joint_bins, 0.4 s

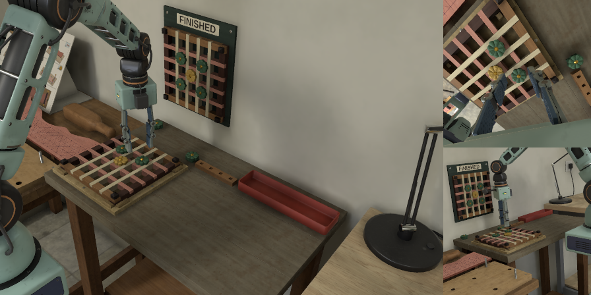R joints 0 27 21 101 -12 54 -42, 498 133 89, 0 0 -100, 92 -39 0, 48. Torso joints 320. Base. Camera -151 -636 725, 67 50 -55, 62 -78 5

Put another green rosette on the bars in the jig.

140 159 122 76 124 150 103 90 128 128 128 128
